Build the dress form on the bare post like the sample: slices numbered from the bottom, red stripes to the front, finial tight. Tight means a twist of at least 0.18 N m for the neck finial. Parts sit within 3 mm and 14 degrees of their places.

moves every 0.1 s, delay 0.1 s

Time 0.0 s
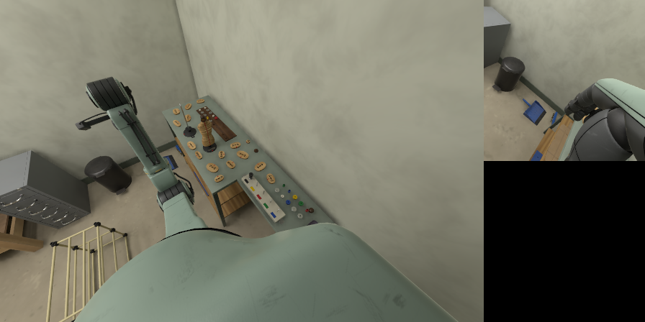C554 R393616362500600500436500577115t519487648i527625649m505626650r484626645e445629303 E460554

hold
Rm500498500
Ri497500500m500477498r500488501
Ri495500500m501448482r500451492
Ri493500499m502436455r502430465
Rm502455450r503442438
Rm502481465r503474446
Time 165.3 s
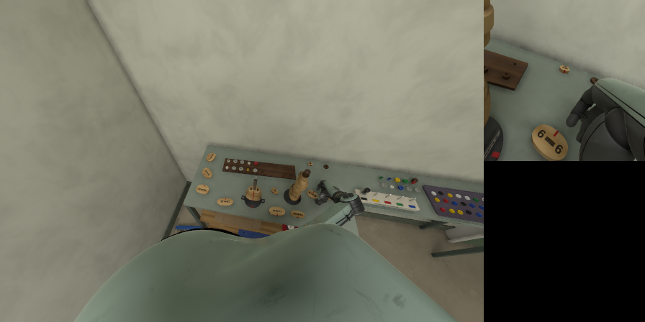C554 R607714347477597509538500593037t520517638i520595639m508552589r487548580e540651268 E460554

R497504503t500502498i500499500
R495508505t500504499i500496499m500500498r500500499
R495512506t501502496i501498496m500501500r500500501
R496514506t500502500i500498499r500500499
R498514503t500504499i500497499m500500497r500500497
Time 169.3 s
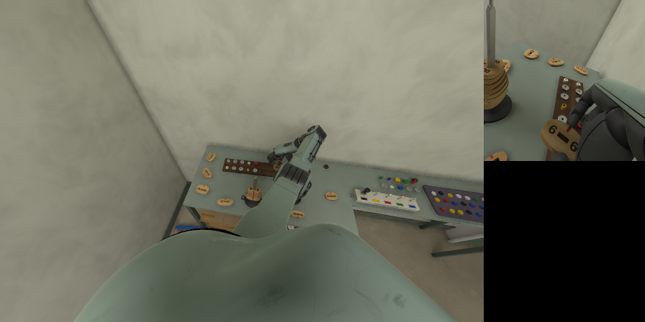C554 R545689380494597477404501529023t522527629i523585630m508554576r487551568e535617316 E460554

R440514506500484501500r500499502
R440516504500484500500m500499503r500499502
R441518503500485500500
R441520499500487501500r500500501
R442520497500488501500
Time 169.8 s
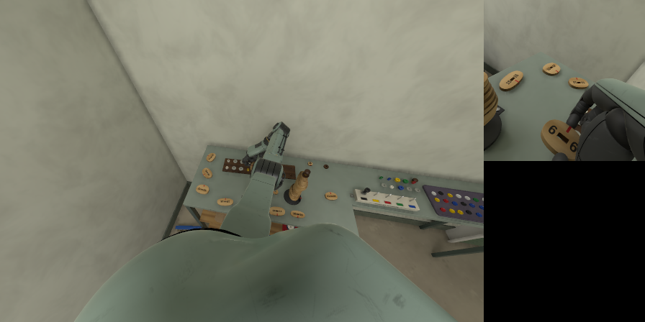C554 R512698382501597476400501499023t522526629i522585630m508553579r487550570e516620322 E460554

R443521493500490500500t501503499i501495499
R444522490500493500500t501502499i501496499
R445524485500495501500t500503499m500500499r500500499
R447524482t500502499
R454523479501501501500i500495499
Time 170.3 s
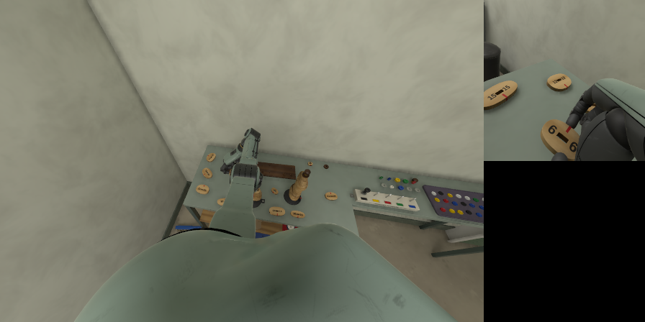C554 R481711376505597476401501484023t523526629i523585631m508553579r487551570e499630318 E460554

R462521479501504501500t500503499m500501499
R476518484t500504498i501494498m500501498r500501499
R488516491500502501500t500503499i501495498r500501498
R496515497500502500500t500504499
R499513499t500502500i501496499
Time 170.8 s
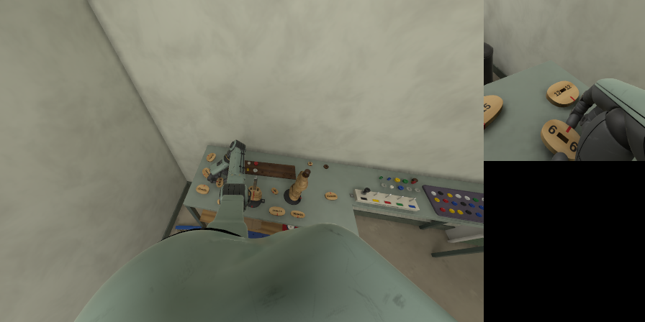C554 R466721368503597476401500488023t523527629i523585631m508554577r487551568e494640309 E460554

R500507500t499501499i500497499m500500501r500499502
R501503500m500499503r500499503
hold
Rt500502500i501496500
Rm500500499
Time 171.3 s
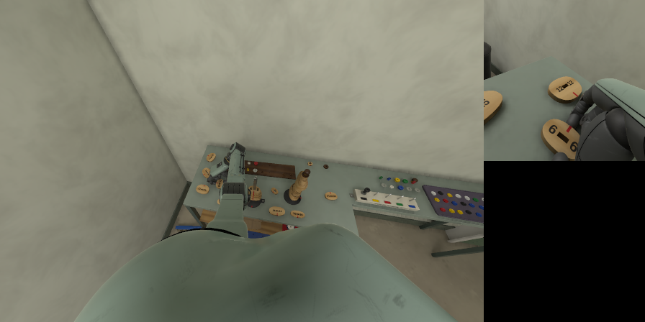C554 R466723368503597476401501489023t523527628i523585630m508553579r487551570e494639310 E460554

Rt500501500i500499500m500500499
Rt499500500i499500500
R500502500t499499500i499501500
R500500500t500498500i500501500
R500493500i500501500
R500485499500502500500t499497501i499503500
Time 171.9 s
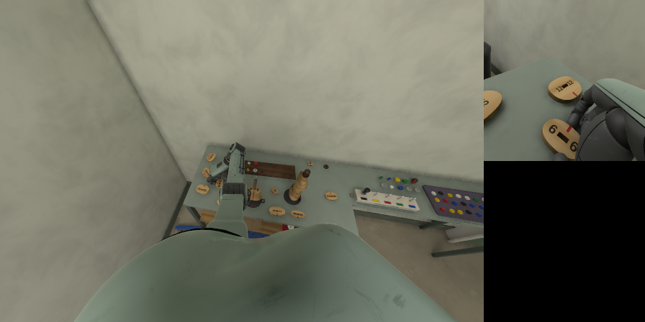C554 R466723368503597476401501489025t523525628i522586630m508553578r487551571e494640309 E460554

R499483499500508500500t498493506i498507506m500500503r500499502
R498486499500514500500t496493509i498507509m500499507r500498505
R496490499500519501500t498496506m500500507r500499506
R495493498500523501500t499499503m500500507r500499506
R495495498499526500500
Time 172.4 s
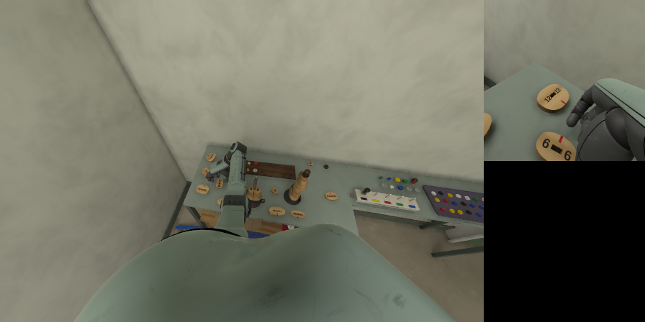C554 R464716368497597477401500512036t520518637i520594638m508552585r487549576e495650295 E460554

R496496498500527500500m500500503
R496496498500529500500r500500501
R495497498500531500500r500500501
R496497498501532500500
R496498498501532500500
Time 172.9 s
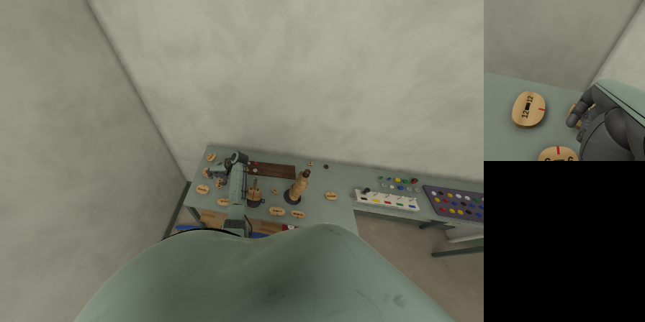C554 R461713367486597481422501563036t520518637i520594639m508552589r487548579e494661274 E460554

R497498498500533500500
R498498498500533500500
R498499497501531500500
R498500497501529500500
R499500498500528500500
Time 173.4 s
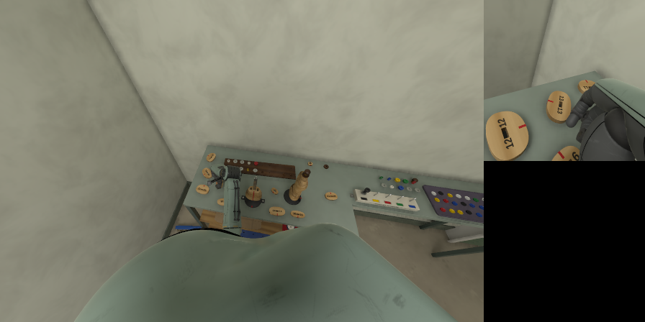C554 R460712366477597493472500596036t520518637i520594639m508552589r487548580e492666256 E460554

R500500498500527500500
R500500498501526500500
R500501498500526500500
R500501498500526500500
R500501497500526499500
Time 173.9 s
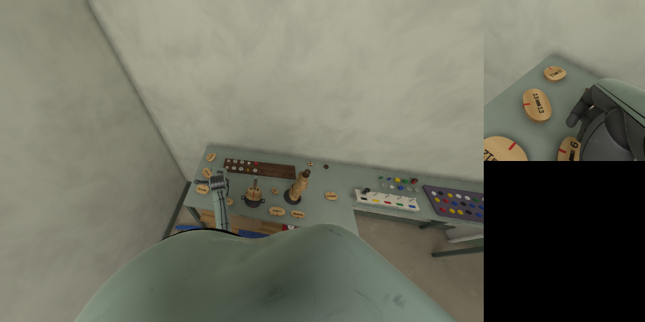C554 R460712366476597506523500597036t520518637i520594639m508552589r487548580e491667249 E460554

R501501497500527499500
R501501497500528500500
R501503497500529500500
R502503497499531500500
R502502498499532500500
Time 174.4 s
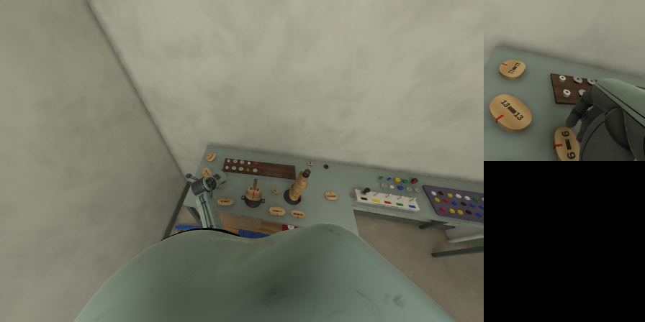C554 R461713365483597517569499572036t520518637i520594639m508552589r487548580e487666253 E460554

R502503498499531500500
R502503497499530500500
R503503497499530500500
R503503498499529500500
R502503498499528500500
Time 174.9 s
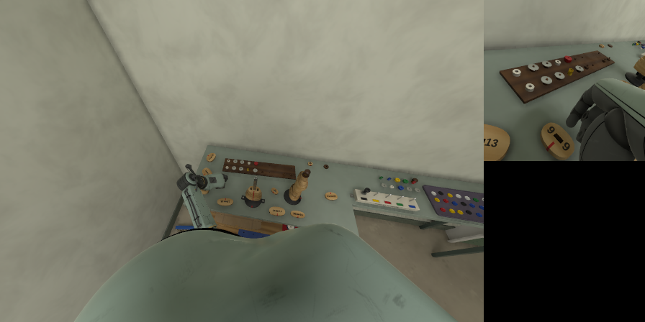C554 R463714363495597525598500522036t520518637i520594639m508552589r487548580e478663265 E460554

R502503498499522500500
R501502499499515500500
R501501499499508500500
hold
R501500500499500500500
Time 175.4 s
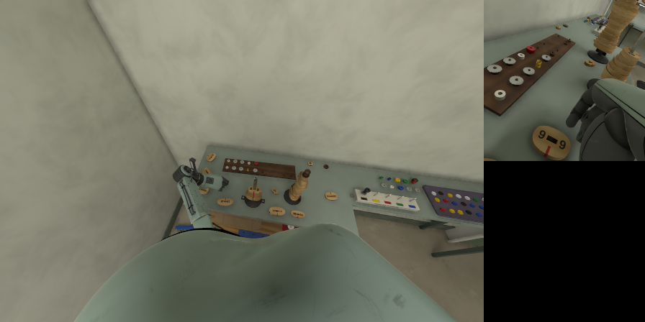C554 R464715363502597525600500492036t520518637i520594639m508552589r487548580e474660272 E460554

R500500500
R500501500t501501498i500499498
R502504503t501503495i500498497
R504508506500499500500t500503500i500497500m500500499r500500499
R503512507t500500499i500500499m500500501r500500501
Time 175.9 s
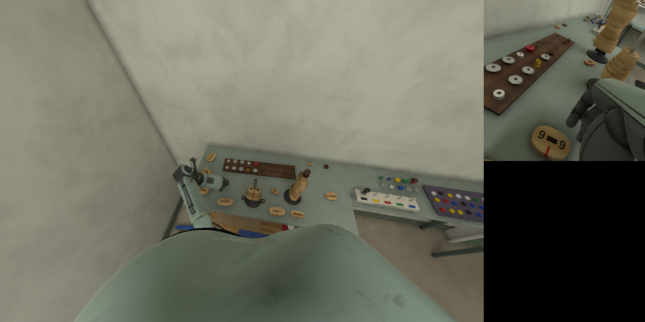C554 R465716364502597524600500492033t520520634i521593636m508552589r487548580e474659273 E460554

R503514506t501500500m500500501r500500501
R502513503t500503499i500498499m500500499r500500499
R500511500t500500498i500500498m500500499r500500499
R500507499t500499500i500500499
Rt500502500i500497499m500500499r500500499
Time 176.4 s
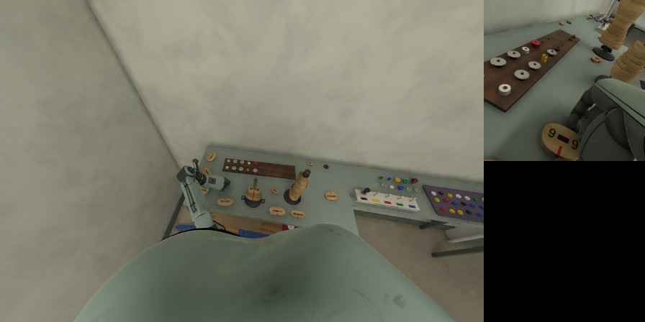C554 R465722366502597525600500493031t521521633i521591635m508552589r487548579e474659275 E460554

R501506499t500505499i501495499m500500496r500500496
hold
Rt500505499m500500496r500500496
R500506499i500498499m500500496r500500497
R500507499499499500500t500502499m500500496r500500497
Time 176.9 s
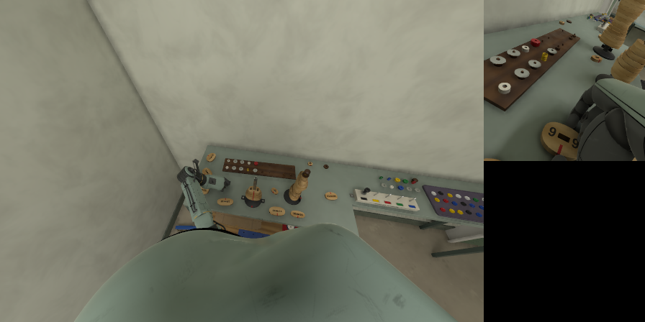C554 R466723366502597524600500493025t522525631i522587633m508553584r487548574e474659275 E460554

R500507499m500500496r500501497
Rt500505497i501496497m500500496r500501497
Rt500507497i501494497r500501497
Ri501495498m500501497r500501497
hold
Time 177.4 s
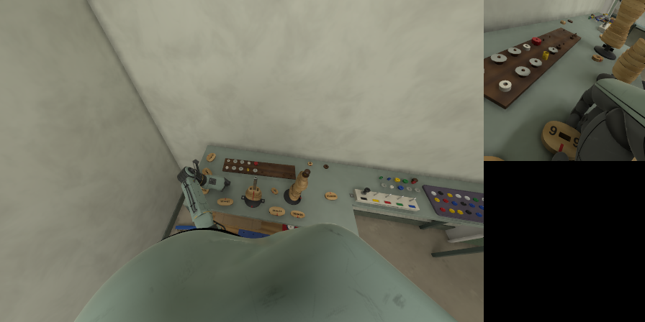C554 R465723366502597524600500493022t522528628i523585629m508553578r487550569e474659275 E460554

R501503499
Rt500504500m500501499r500502499
R501501499
R501494499
R502484499500499500500
R507473498501494500500t500503500i500497500
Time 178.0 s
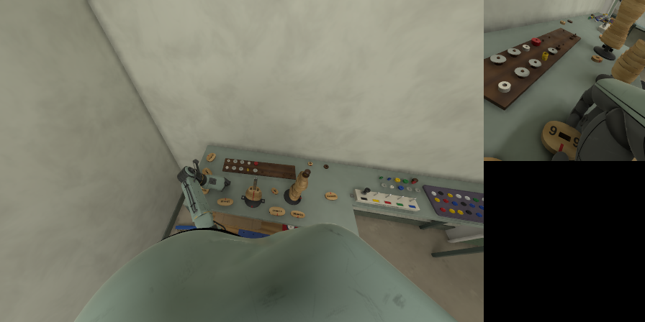C554 R466720365501597524600500494023t522528629i523585630m508554576r487552567e475659274 E460554

R513467495500488499500t500502500i500499500m500499502r500499502
R518465493500484499500i500498500m500499503r500499503
R521464492500482500500t500503499i500497499
R522463492500481500500t501504499i501496499
R523461492500479500500m500500499r500500499
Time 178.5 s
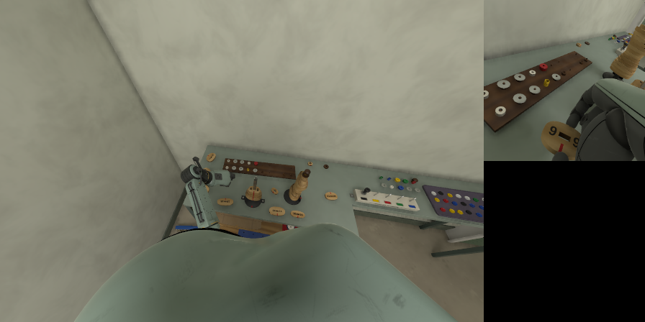C554 R475701362494597523597500524023t522528629i522586630m508553579r487551570e484664261 E460554

R525458492500477500500t501505499i501495499m500500498
R527455492500476500500r500500498
R528454491501476499500t500505499
R528454491501476499500m500501499
R528455491500476500500
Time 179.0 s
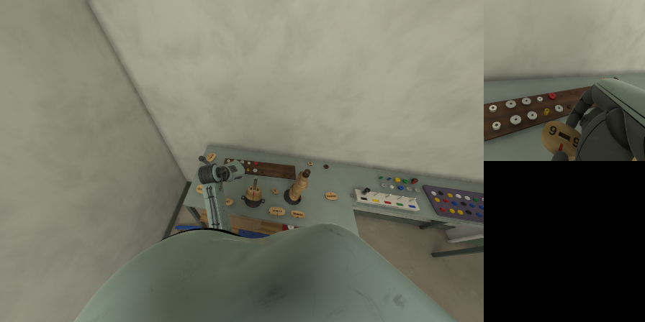C554 R489676357485597519577500564022t523528629i523585631m508554576r487551568e491666252 E460554

R529457490500476500500
R530461488500477499500
R529465486500479499500
R529472485500480500500
R529484483499480500500
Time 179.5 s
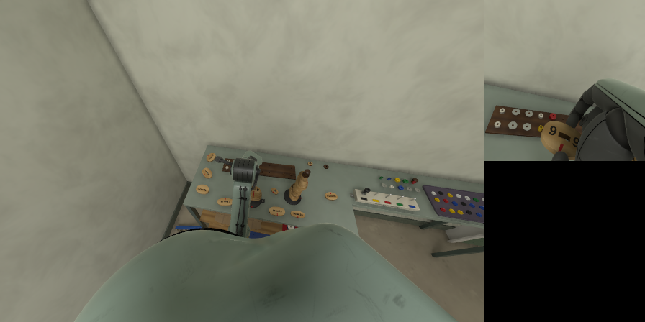C554 R505656350478597511544499590023t522528629i523585631m508554576r487551568e497665258 E460554

R529493481499480500500
R526499483500484500500
R520503486500488500500
R511504491499493500500
R504503497
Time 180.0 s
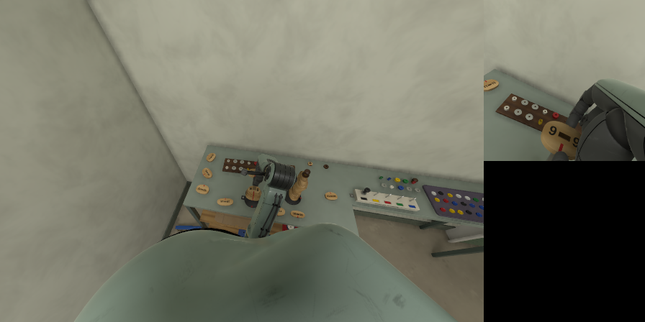C554 R517655342476597505518500598023t522528629i523585631m508554576r487551568e503665258 E460554

R500501500r499501499
Rt500503499i500497499m500499501r500500501
Rt500502499m500499503r500499502
R499502501m500499504r500499504
R498506502i500498499m500499504r500499503
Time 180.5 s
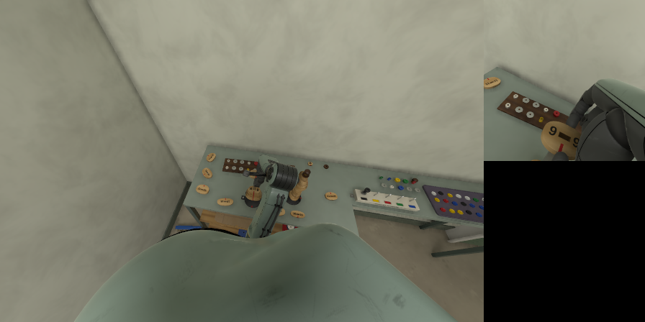C554 R517656342476597504518500598023t522527629i522585631m508553579r486550570e503665258 E460554

R498508501500501500500
R499507500
R499505499
R499503498
R500505497i500497499r500500501
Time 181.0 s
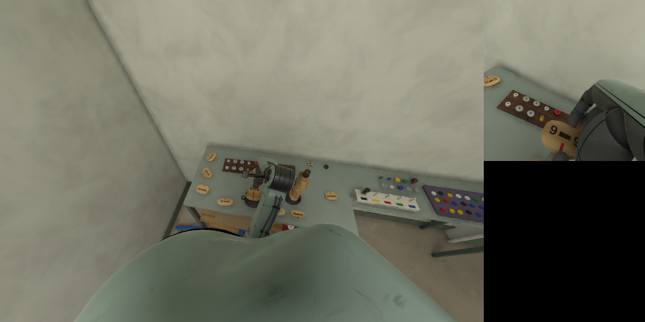C554 R516659342476597504519500598022t522528628i522586630m508553581r486550571e501666255 E460554

R501506498m500500501
R501507499
R502509500
R502508501
R501504503
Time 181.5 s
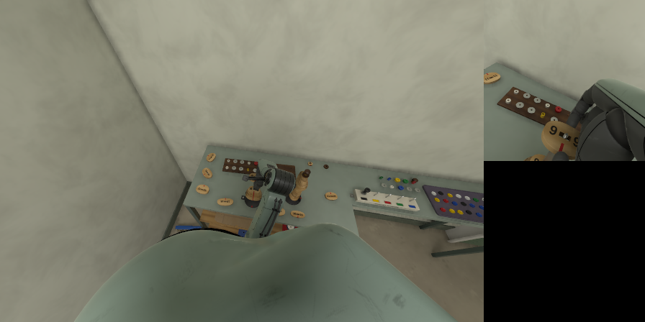C554 R517663342476597504519500598022t522528628i522586630m508553582r486550572e500666252 E460554

R500504503
R500507501
R500514500501500501500t501503500m500500499
R500522500501500502500t501504500r500500499
R500532499500500503500
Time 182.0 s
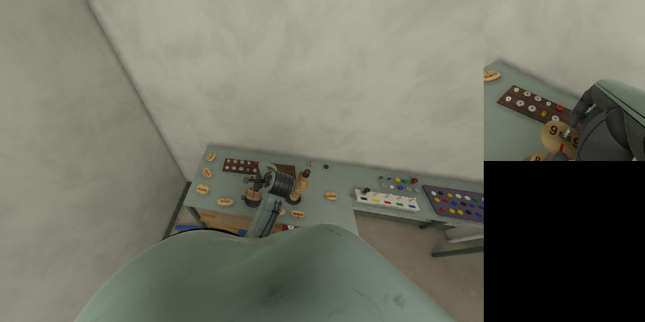C554 R517669342475597505519500598022t523527629i522585630m508553581r486550572e498667248 E460554

R501541499i500497500m500500499
R500540500501500501500t500504499m500501498r500501498
R500532500t500505498i500495499m500501497
R500522500m500501497r500501497
R500516500i501495498m500500497
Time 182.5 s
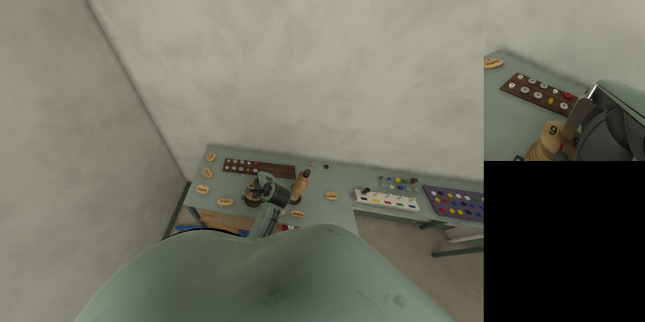C554 R517688342472596505518500598022t523528629i522585630m508554578r486551569e493667239 E460554

R500511500500501500500m500500498
R500505500t500503499i500497499m501500500
R500502500t500502500i500498500m500500503r500499502
Rm500499504r500499503
Rr500499503
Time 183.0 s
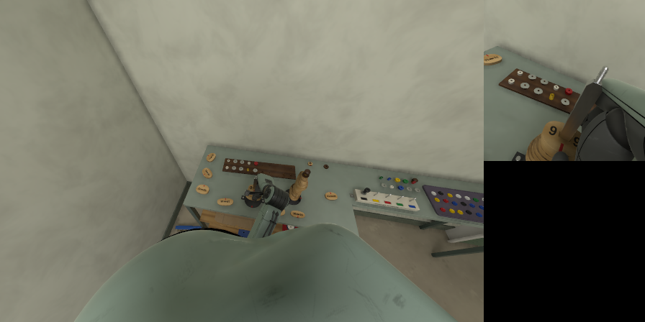C554 R517691342472596506519500598022t523527629i522585630m508553579r486550570e492667238 E460554

Rt500503499i500497499
hold
Rt500502500i500498500
R500500500500499500500t500500501i500500501r500500499
Rt500499500i500501500
R500499500t500499500i500501500
R502494500t500499500i500501500
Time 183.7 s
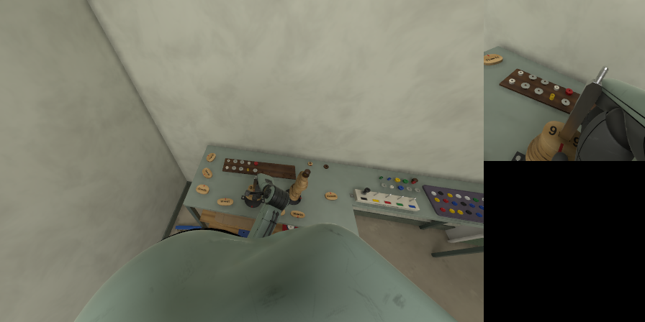C554 R517691342472596505518500598024t522526629i522586631m508553580r486550571e492667238 E460554

R506486499500501500500t500498500i500502500
R515482493499501499500t499494503i499505503m500500501r500500501
R524483485499501497500t495492509i498508508m500500505r500499505
R535489476499502495500t495492511i497508510m500500507r500499506
R543497469498502494500t498495507m500500506r500499506
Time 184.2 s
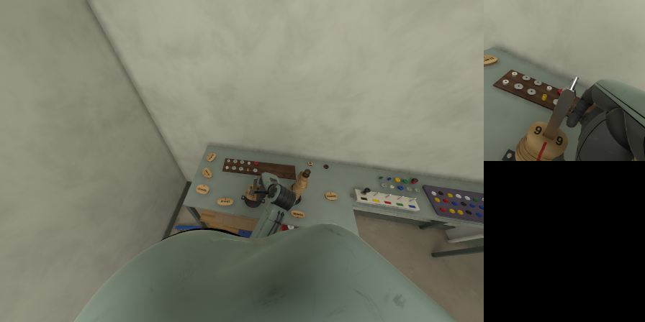C554 R526683337475597505520500598035t520519635i521594637m508552584r487549574e494667240 E460554

R548504465498503493500t500498503m500500504r500500504
R550509465498503492500i500500501r500500503
R552512468497503492500
R553513472497503493500t501500500m500500501
R555514479497503493500
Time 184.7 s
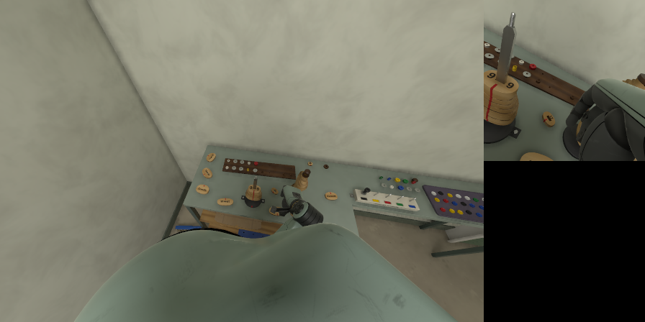C554 R553687319488599504525500597040t519516640i519597642m508552589r487549579e495667241 E460554

R558515485498503493500
R559516494498503494500
R559518504498503494500
R557519514497503494500
R554519522498502494500
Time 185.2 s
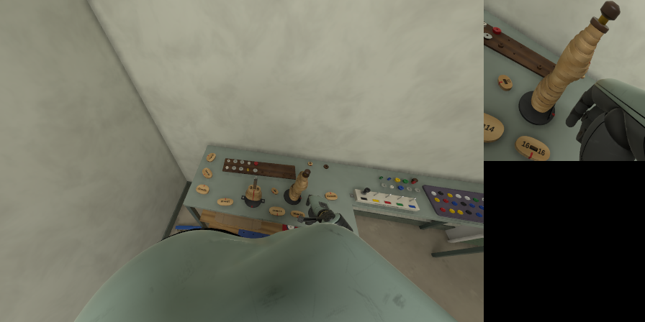C554 R585696316498600501531500595040t520516640i519597642m508552590r487549579e511665249 E460554

R552519528498501494500
R551519532498501493500
R548518532499500494500
R543516530499498494500
R540515529500498494500
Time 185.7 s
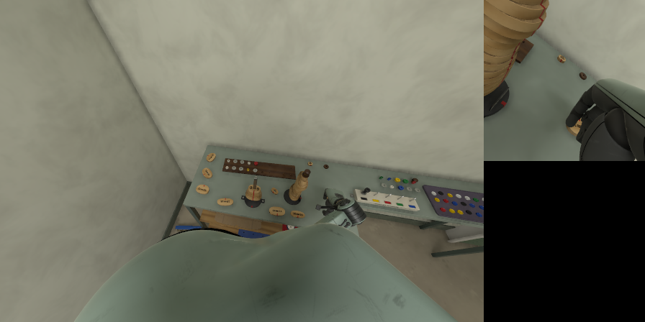C554 R613706331506600497531501595040t520516640i519597642m508552590r487549580e532657262 E460554

R536513526500498495500
R533511523500497496500
R529510521500497496500
R522508517500498496500
R514505511
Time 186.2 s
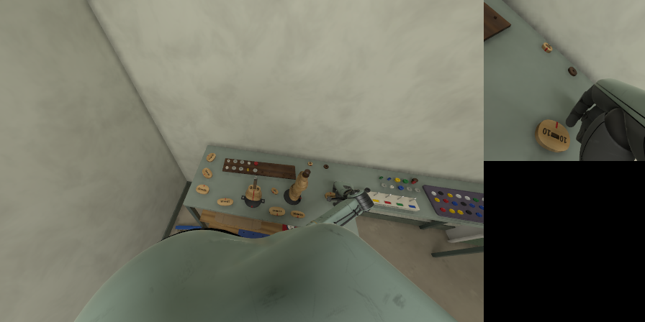C554 R632713343513599496527501596040t520516640i519597642m508552590r487549580e548644272 E460554

hold
hold
hold
hold
R496508504t500502498i500499499
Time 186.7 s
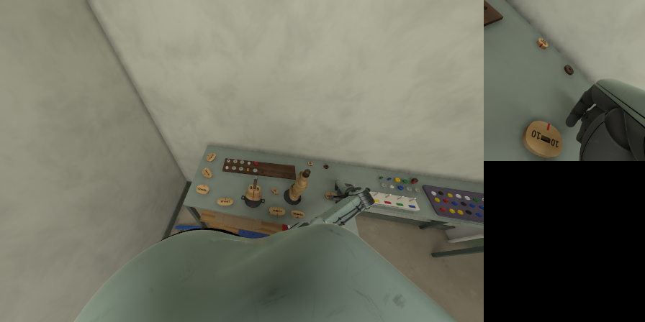C554 R634713345515599496526500596040t520516640i519597642m508552590r487549580e550643273 E460554

R493515507t500504500i500496500m500500499r500500499
R493517506t500501498i500499498m499500500r500499500
R496515503t500501500i500499500
R498510501t500503500i500497500m500500498r500500499
Rt500499498i500500498m501500500r500501500
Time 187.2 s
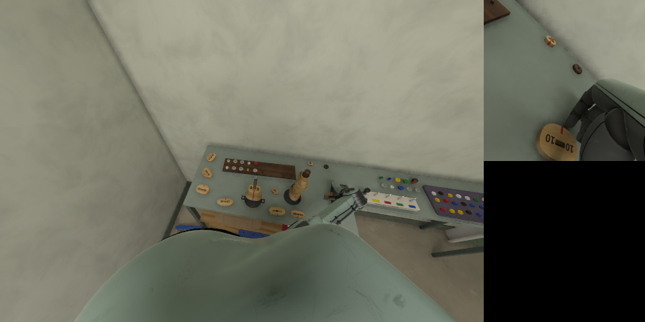C554 R632720348515599496526499596035t520518639i520593640m507552589r487548579e549643275 E460554

Rt500500499i500500499
Rt500502499i500497499m500500498r500500498
Rt501505499i501494499m500500496r500500496
R499505499t501506499
R500507499499499500500m500500496r500500497
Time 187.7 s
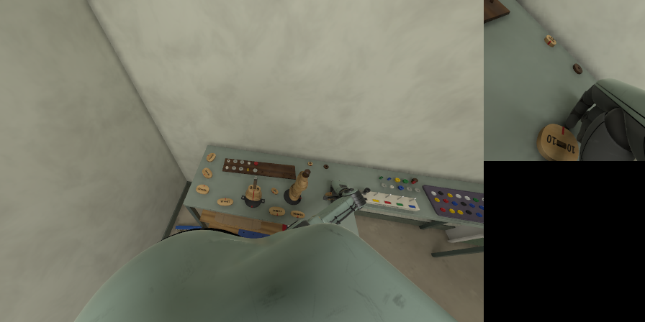C554 R632721348515599497527499596030t520522637i521591638m508552586r487549576e549643275 E460554

R500508499i500497499m500500496r500500497
R500510498t500502499m500500496r500500497
Rt500502499i500498499m500500496r500501497
R499510498t500503499i500498499m500500496r500501497
R499509498
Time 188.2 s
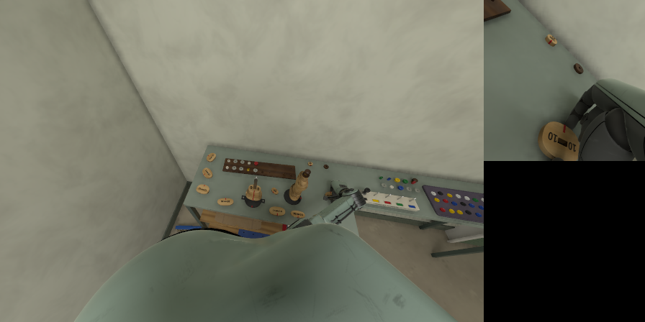C554 R633721348516599497526499597028t520523635i521589636m508553580r487549571e551642276 E460554

Rt501503499i500498499m500501497r500501497
R498507498
R498506498
R498504498t501502499i500497499m500501499r500501499
R498501498
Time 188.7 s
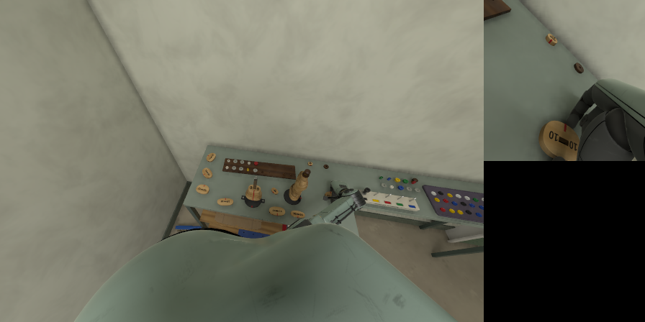C554 R632722348516599497526499597028t521524634i521589635m508554576r486551568e550642275 E460554

R499499498t501502499
R500496499t500502499i500497499
R500494500
R500494500t500502499
R500496500i500498499
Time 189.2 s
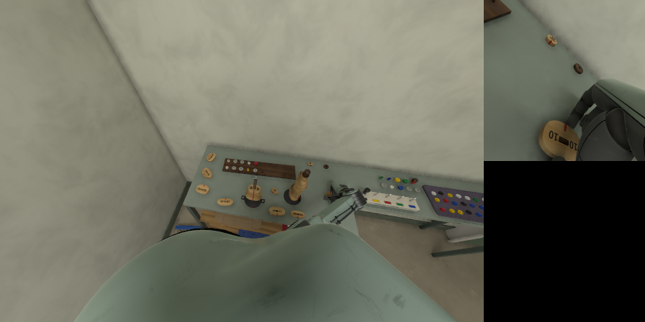C554 R632720348515599496526500597028t521524633i521588634m508554575r486552568e549643275 E460554

Rt500502499
hold
Rt500502499i500498499
R499499499
R498495496500497500500
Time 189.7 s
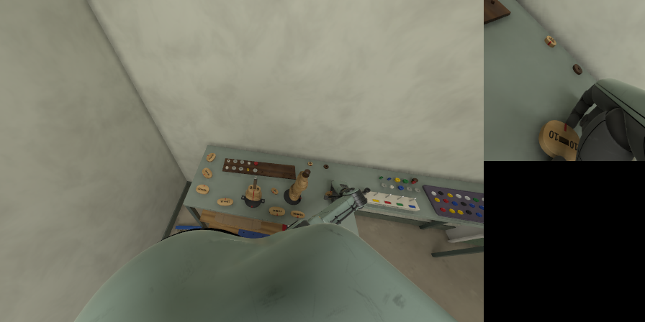C554 R632719347515599496526500597028t521524632i522588633m508554575r486552568e549643274 E460554

R496491492500492500500i500497499
R493492487500488500500
R490495483500484501500t500503499
R488496478500478501500
R488495473500472500500
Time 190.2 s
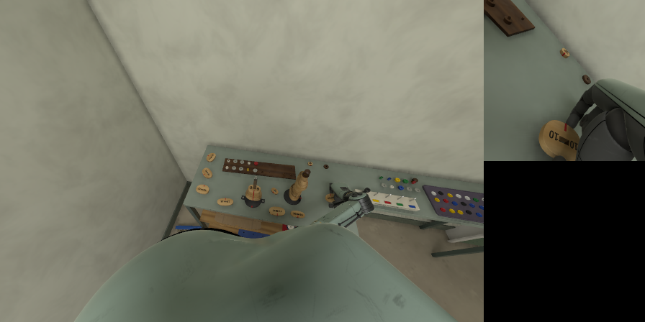C554 R628716340516599500499500600028t521524632i522588633m508554575r486552568e549645269 E460554

R486496469500469501500
R485497468499469501500
R486501470499470501500
R488505473499472501500
R489506478500476501500
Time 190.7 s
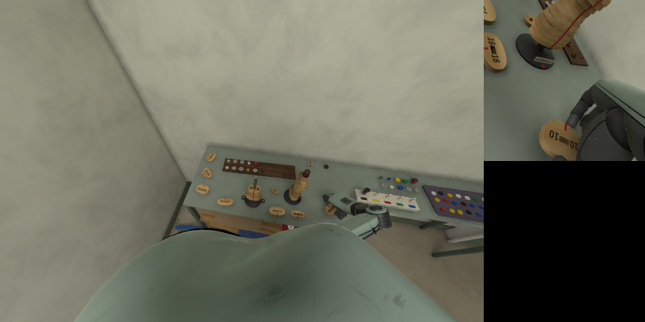C554 R620715324514599509446501584028t521524632i522588633m508554575r486552568e555643264 E460554

R491507483500481501500i500497499
R494509489499487501500
R497512493499493501500
R499513497
R500513499
